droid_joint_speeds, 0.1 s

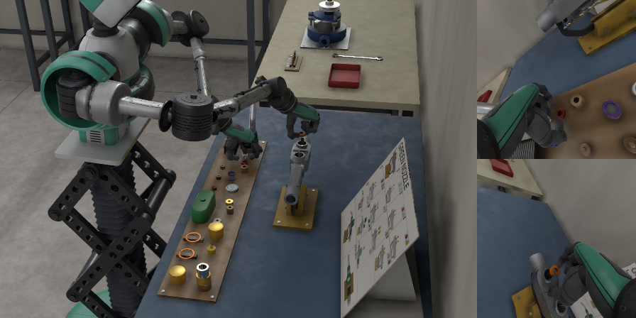R joints 90 11 -99 81 62 -49 44, 528 127 981, 3 2 -100, 78 62 3, 9, tips 17 29 107, 18 62 108, 7 44 65, -10 42 58, -21 41 53. L joints 42 71 -90 131 2 -70 101, 328 230 817, 2 1 -100, -97 -26 -2, 19, tips 17 -23 107, 17 -71 108, 6 -44 74, -10 -41 66, -22 -39 60. Torso joints 329. Base. Camera 731 -1568 1969, -19 83 -53, 98 21 -3

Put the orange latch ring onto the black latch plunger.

[0.00, 0.00, 0.00, 0.00, 0.00, 0.00, 0.00, 0.93, 0.000, 0.000, 0.000, 0.000, 0.000, 0.000, 0.000, 0.000, 0.000, 0.000, 0.000, 0.000, -0.005, -0.008, 0.013, 0.00, 0.00, 0.00, 0.00, 0.00, 0.00, 0.00, 0.80, 0.000, 0.000, 0.000, 0.000, 0.000, 0.000, 0.000, 0.000, 0.000, 0.000, 0.000, 0.000, 0.000, 0.000, 0.000, 0.000, 0.000, 0.000, 0.00]
